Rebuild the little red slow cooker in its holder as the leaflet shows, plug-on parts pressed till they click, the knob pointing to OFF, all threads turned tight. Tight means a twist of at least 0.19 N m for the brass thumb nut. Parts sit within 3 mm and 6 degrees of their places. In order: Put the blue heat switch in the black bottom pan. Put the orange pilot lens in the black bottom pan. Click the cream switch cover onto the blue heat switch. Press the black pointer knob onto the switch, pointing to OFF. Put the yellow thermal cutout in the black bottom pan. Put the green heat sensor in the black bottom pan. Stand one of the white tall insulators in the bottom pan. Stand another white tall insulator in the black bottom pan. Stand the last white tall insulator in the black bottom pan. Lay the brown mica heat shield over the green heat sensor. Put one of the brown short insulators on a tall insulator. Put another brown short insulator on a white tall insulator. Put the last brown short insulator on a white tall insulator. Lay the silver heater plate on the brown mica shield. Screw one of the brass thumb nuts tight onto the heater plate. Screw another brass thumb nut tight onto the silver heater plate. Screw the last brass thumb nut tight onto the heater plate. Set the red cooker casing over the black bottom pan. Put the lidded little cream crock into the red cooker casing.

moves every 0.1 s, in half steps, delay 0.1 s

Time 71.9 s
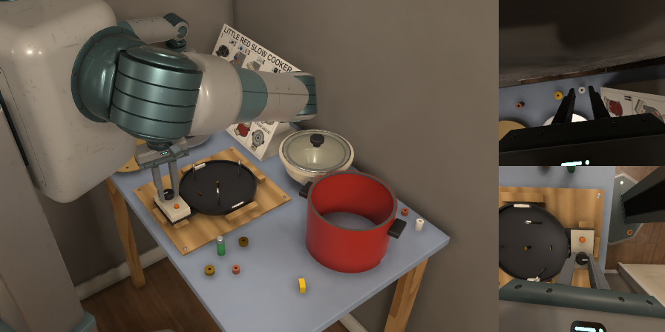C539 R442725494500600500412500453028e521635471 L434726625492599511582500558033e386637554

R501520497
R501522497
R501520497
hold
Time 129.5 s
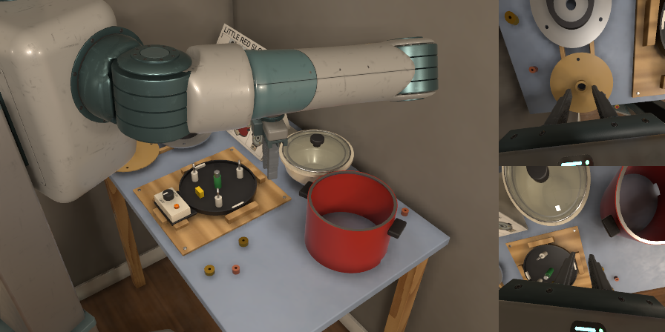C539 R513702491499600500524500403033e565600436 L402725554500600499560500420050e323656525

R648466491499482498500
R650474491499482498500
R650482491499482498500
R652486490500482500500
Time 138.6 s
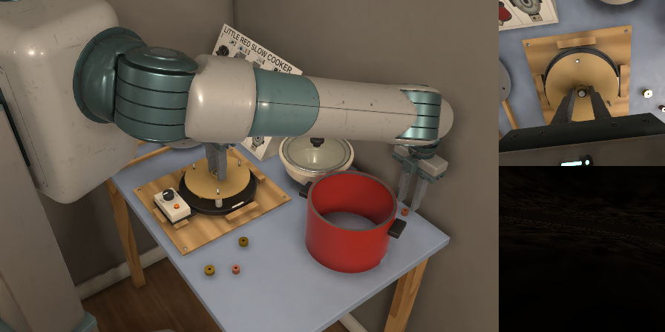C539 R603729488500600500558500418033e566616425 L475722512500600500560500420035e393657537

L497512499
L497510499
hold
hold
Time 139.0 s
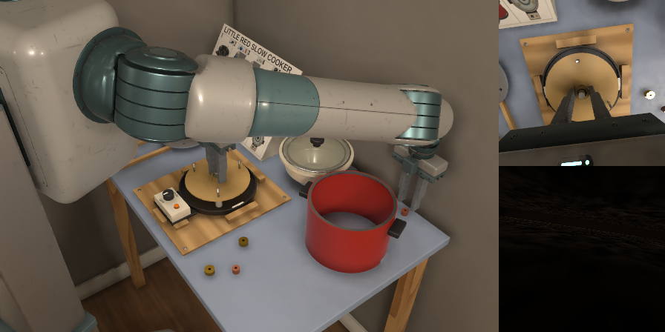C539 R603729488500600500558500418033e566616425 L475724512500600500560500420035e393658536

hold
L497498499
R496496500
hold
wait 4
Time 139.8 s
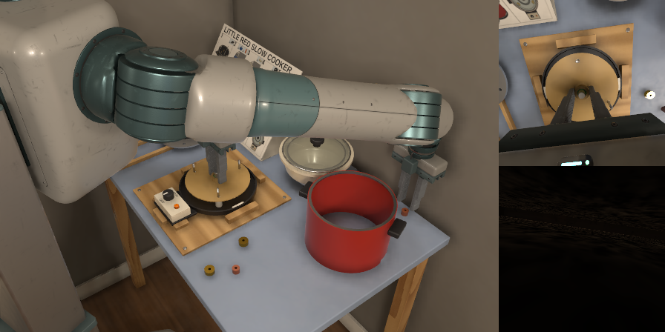C539 R602729488500600500558500418033e566615425 L475725512500600500559500420035e393658536

hold
R497514499 L497498499500500500511
R496532500 L497494499
R495544498 L498472501
R495544498 L497444504
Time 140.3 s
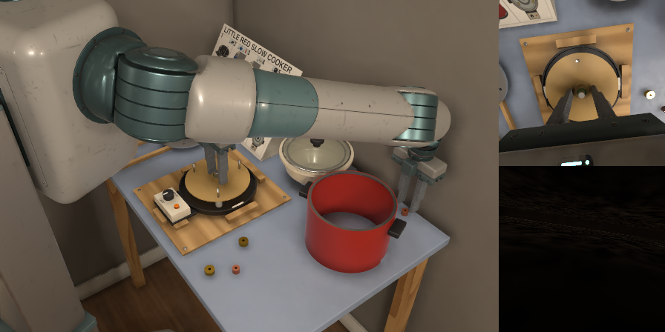C539 R602732488500600500558500418033e565617426 L475724512500600500560500420046e393658536

R497532499 L491416518
R495518498500500500467 L483406538
L473418570
L461444599
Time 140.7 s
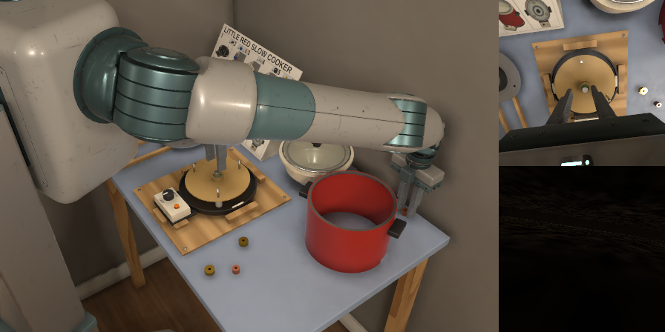C539 R602737488500600500558500418017e562622429 L474712515500600500559500420046e393654539

L454466620
R497498499 L448480632
L449486638
L449488638
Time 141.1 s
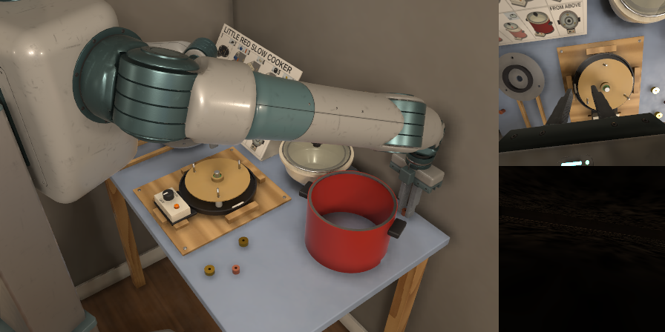C539 R602737488500600500558500418016e562622429 L467707533500600500559500420046e385648547

L448490639e444454535
L449490638e449454533
L448490639
L449490634
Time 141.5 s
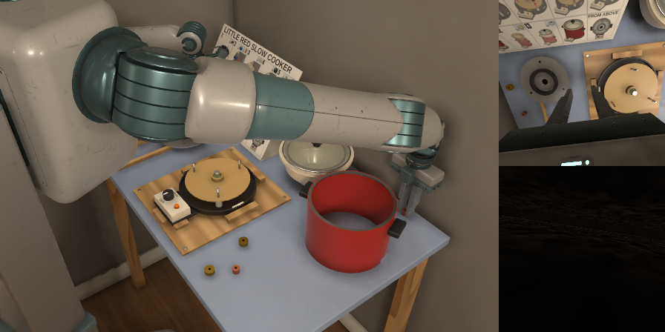C539 R602737488500600500558500418016e561623429 L460706555500600500559500420046e375641552

L456490619
L462492598
L475494565
hold
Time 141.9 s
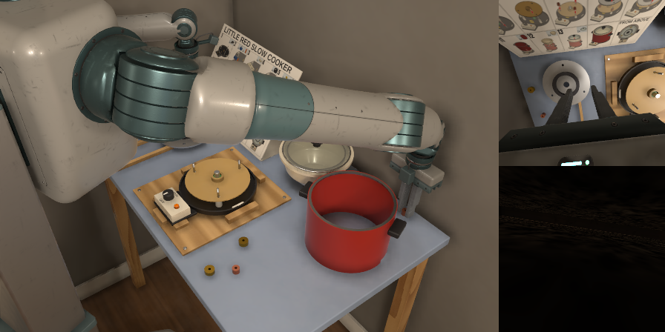C539 R602737488500600500558500418016e562623429 L453705573500600500559500420046e370635556

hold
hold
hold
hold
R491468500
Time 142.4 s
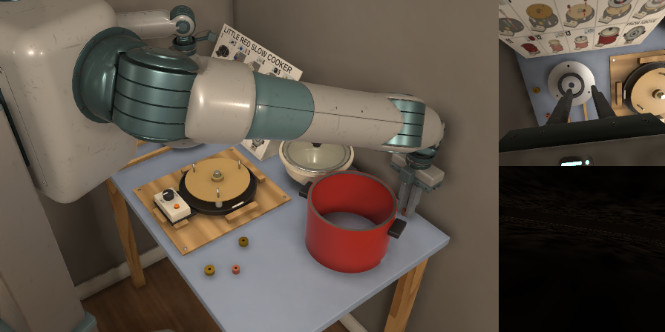C539 R602737488500600500558500418016e562623429 L452704576500600500559500420046e369634556

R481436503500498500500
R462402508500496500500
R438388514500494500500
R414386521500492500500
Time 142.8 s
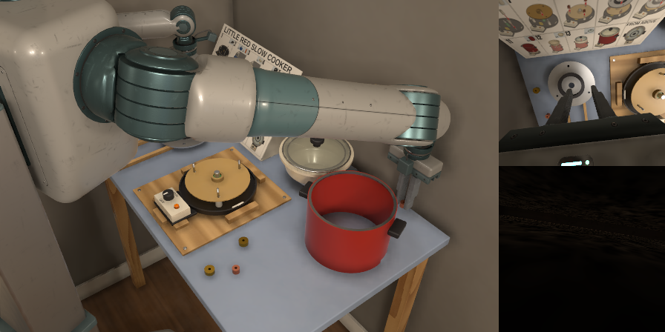C539 R599728489500600500558500419017e565616425 L452705576500600500559500420046e369634556

R399390527500492500500
R390396531499490503500
R387398533499490503500e510432506
R384404532499490503500
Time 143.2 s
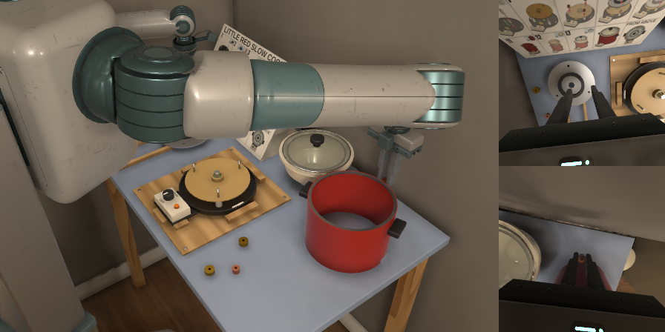C539 R584712494501600500562500422017e570603420 L452705576500600500560500420046e369634556

R380410532498490501500
R371430537498490501500
R363452539498488501500
R357478542498488501500
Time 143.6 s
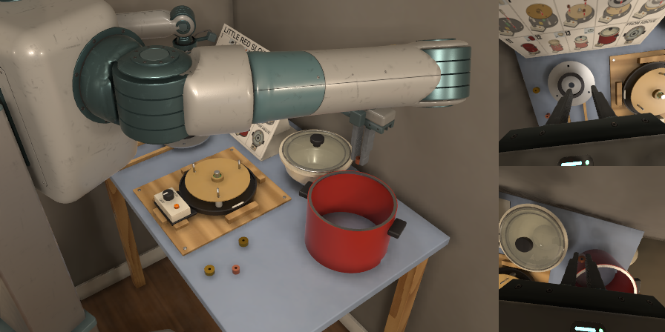C539 R566699499500600500566500425017e571594422 L452705576500600500560500420046e369634556

R355496543501486502500e473502574
R355508543501488502500
R355512541501488502500
R353514542500488500500
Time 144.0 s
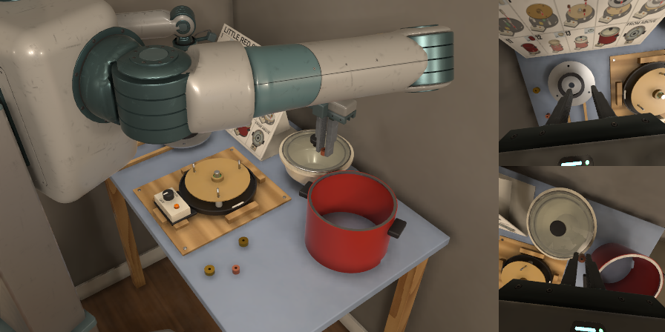C539 R544698506500600500571500430017e568593432 L452705576500600500560500420046e369634556

R353514542500486500500
R353514542500486500500
R354514543501486502500e438522595
R354514543501488502500
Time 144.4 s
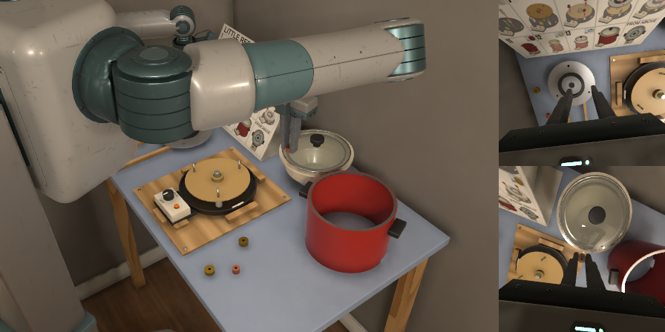C539 R521701513500600500576499435017e561596445 L452705576500600500560500420046e369634556

R355516541501488502500
R363528539501488502500
R378542533501490502500
R409560524501492502500
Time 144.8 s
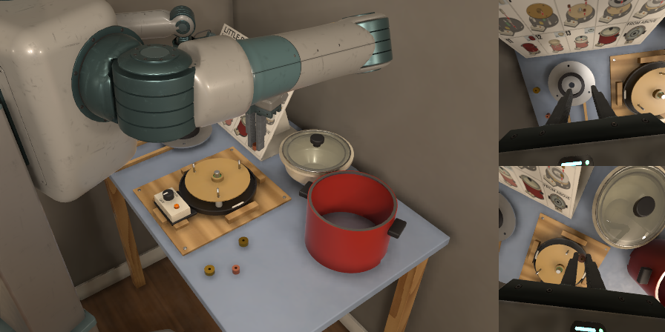C539 R499704520500600499580500440017e550599460 L452705576500600500560500420046e369634556

R440568515
R470554507 L501496497
R487530502502498499500
hold
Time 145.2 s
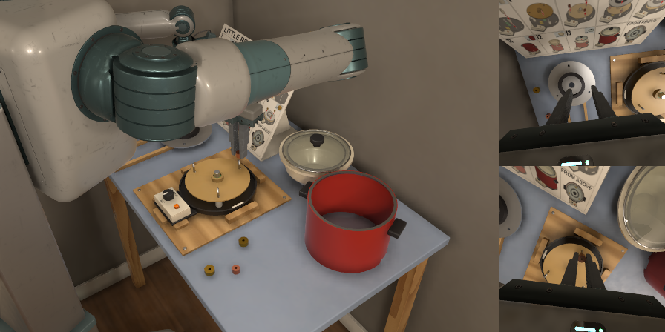C539 R490714523499600499582500442017e542607467 L452705576500600500560500420046e369634556

hold
hold
hold
hold
hold
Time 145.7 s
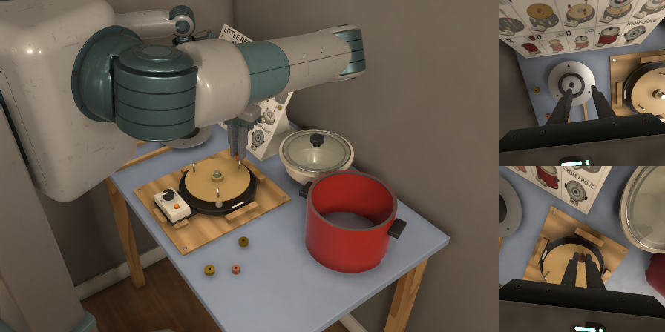C539 R489715523500600500582500443017e541608467 L452705576500600500560500420046e369634556

R503498496
hold
hold
R503498496
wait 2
R500500496
R500504496
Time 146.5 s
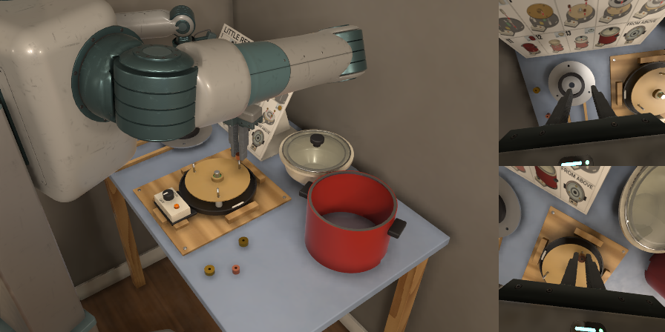C539 R490715523500600500582500443017e541608467 L452704576500600500560500420046e369634556

R500508496
R501512497
R499512498
R499514498
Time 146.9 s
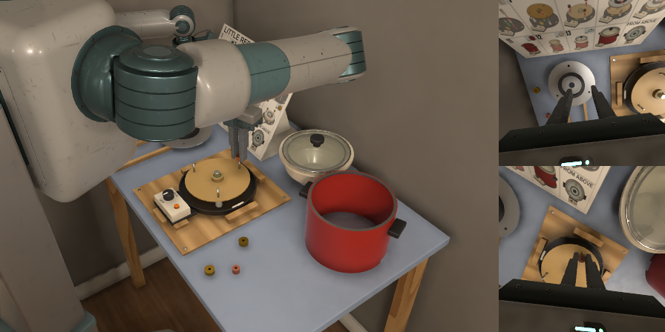C539 R490716523500600500582500443017e541609467 L452704576500600500560500420046e369634556

R499514498
R501514497
R500512496
R500512496
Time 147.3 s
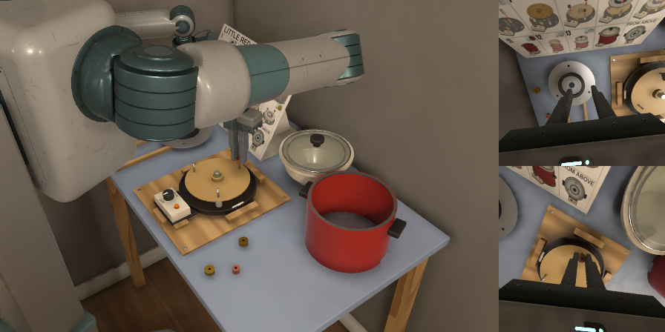C539 R490719523500600500582500443017e540611467 L452704576500600500560500420046e369634556

R501512497
R501512497
R501512497
R501512497
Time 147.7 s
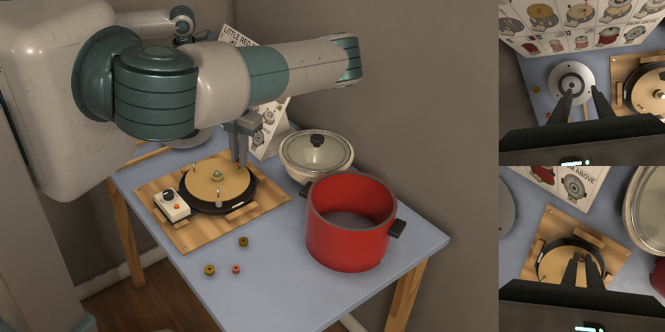C539 R490721523500600500582500443017e540612467 L452704576500600500560500420046e369634556

R501512497
R501512497
R500514496
R501514497
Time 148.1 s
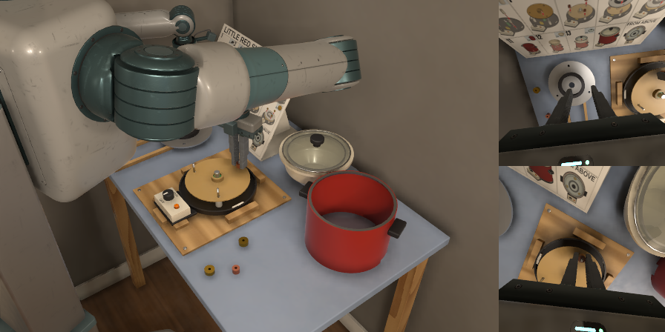C539 R490723523500600500582500443017e539613467 L452704576500600500560500420046e369634556

R499510498
R501506497
hold
hold
R501498497
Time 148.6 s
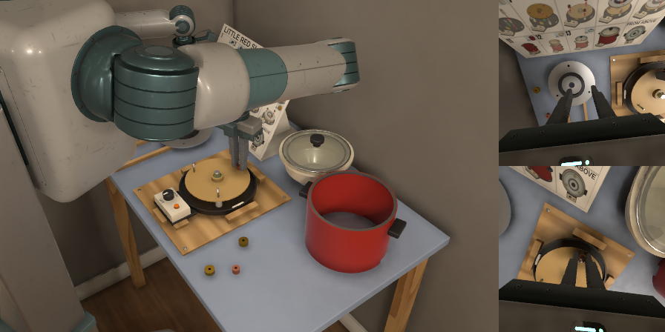C539 R490724523500600500582500443017e539615467 L452704576500600500560500420046e369634556

hold
hold
hold
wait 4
R501498497500500500512
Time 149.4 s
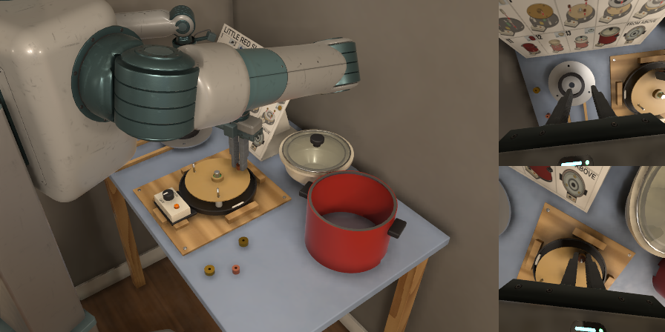C539 R490724523500600500582500443017e539615467 L452704576500600500560500420046e369634556

hold
hold
hold
R499492498
R499474498
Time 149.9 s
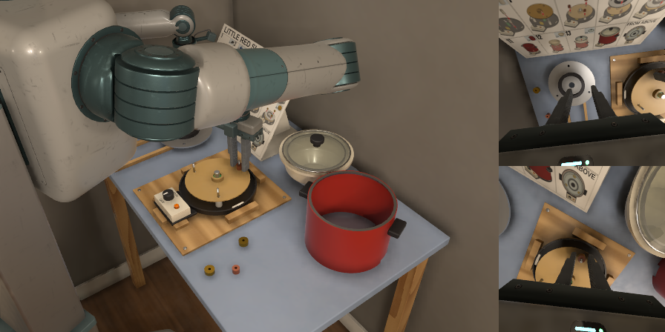C539 R490724523500600500582500443029e539614467 L452704576500600500560500420046e369634556

R499452498
R501436497
R500436496
R500452496
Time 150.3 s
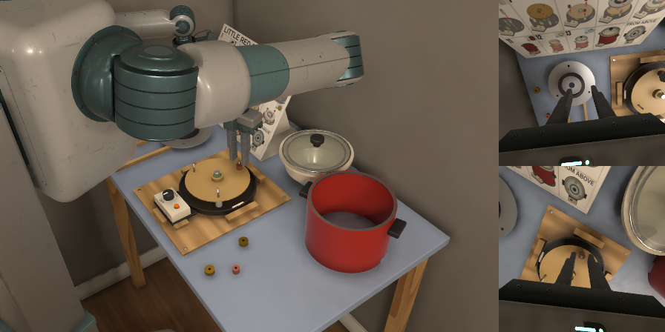C539 R490717523500600500582500443029e540611467 L452704576500600500560500420046e369634556

hold
hold
hold
hold
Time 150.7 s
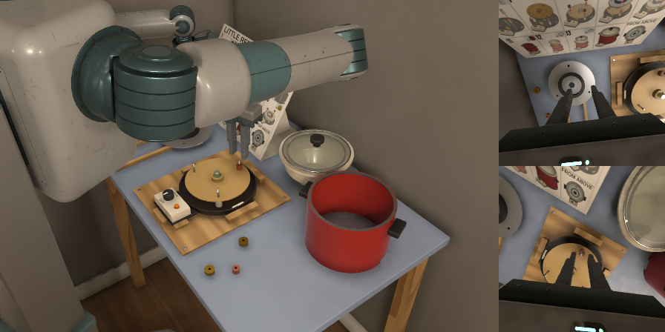C539 R490713523500600500582500443029e542607467 L452705576500600500560500420046e369634556

hold
B495499500
B483497500
B470495500
B465495500
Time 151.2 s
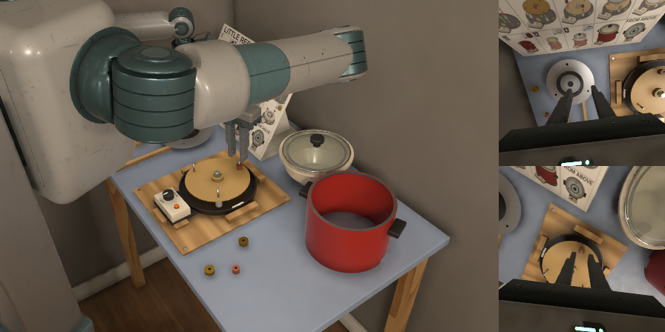C539 R488714520499600499582500443029e541607464 L450705573500600499560500420046e368634554

B472496500
B486498500
hold
hold
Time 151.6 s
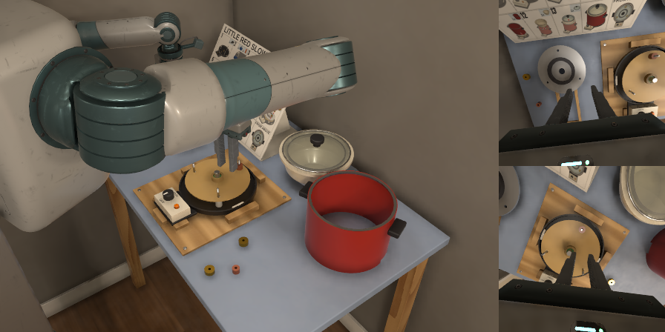C539 R483712508500600500582500443029e535607454 L444703562500600501559501420046e362634544

hold
hold
hold
hold
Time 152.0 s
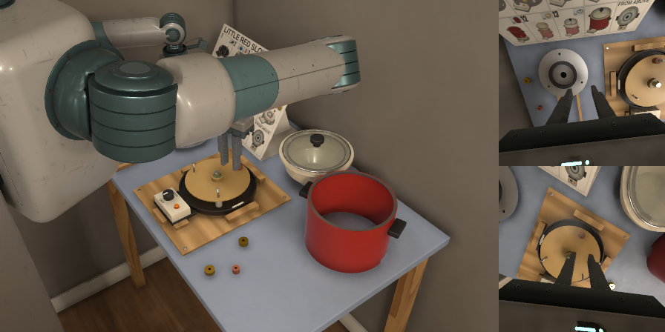C539 R484713511499600499582500443029e536607455 L446705565500600500560500420046e363634544

hold
hold
hold
hold
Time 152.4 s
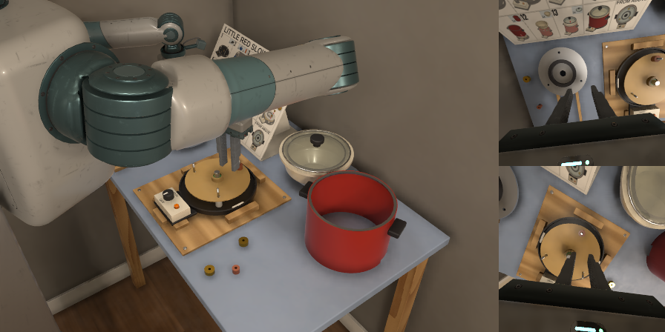C539 R484713510500600500582500443029e535607454 L446705564500600500560500420046e363634544

R498496496
hold
hold
R503498467500504500500 L476510510500480500500
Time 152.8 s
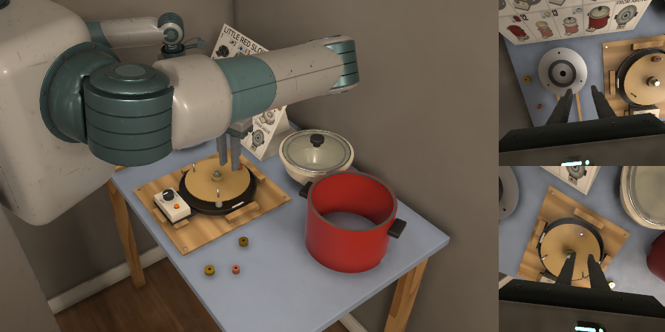C539 R484713510500600500582500443029e536607454 L445704564500600500559500420046e363634544

R505500435500510500500 L450524526500458500500
R510502396500514500500 L418538542500434500500
R510502371500518500504 L399546552500418500487
R510508358500520500500 L386552558502408499500
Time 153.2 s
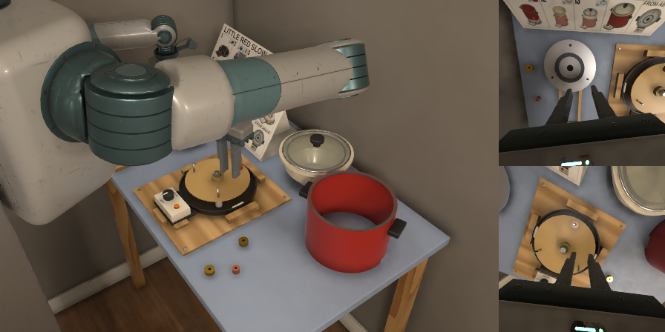C539 R484713501500600500579500439030e539607451 L438708568500600500576500435046e358635543

R509516351500520500500 L381556561502404499500
R510528353500520500500 L380556564502402499500
R510536353500520500500 L380558564500402500500
R511542355498520501500 L378556565501402502500e447508480
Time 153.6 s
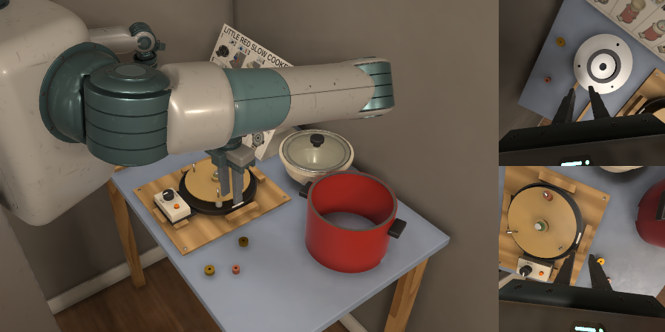C539 R486716478500600500572500431033e548610438 L420717578500600500598500481033e346638539

R511546355498520501500 L381556561501404502500
R509546356498520501500 L393548555503414501500
R509546359500520500500 L412540543502430499500
R508540375500518500500e522538410 L443524529502454499500
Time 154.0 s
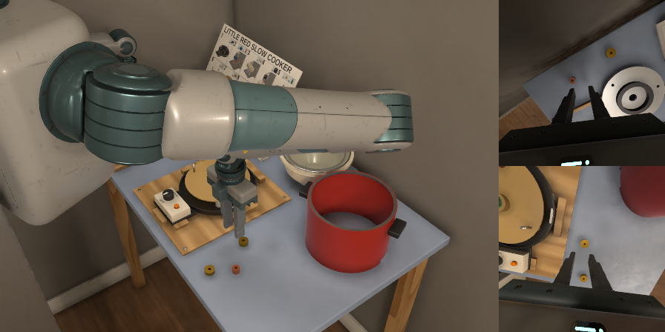C539 R488722459500600500565500424033e555617423 L404725587500600499597500526033e337640536

R507532395500516500500 L469512514
R506520432
hold
R501504484
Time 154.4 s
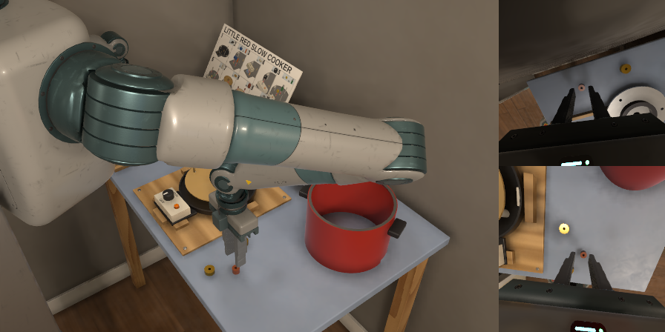C539 R489728441500600500558500418033e558623409 L397729591500600500590500544033e335641535

hold
hold
hold
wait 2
L501496497
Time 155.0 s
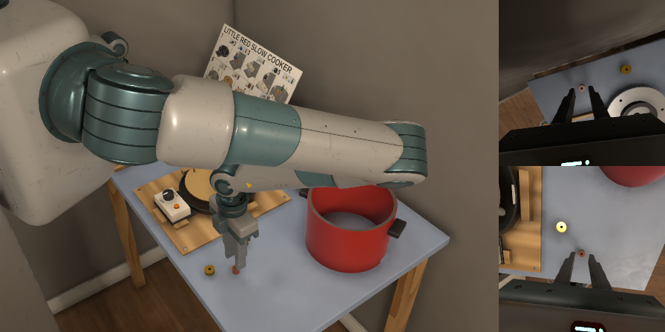C539 R489729440500600500557500418033e558624408 L396729591500600500590500544033e335641535

L503496496
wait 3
L501516497
L499534498501498502500
L498548496
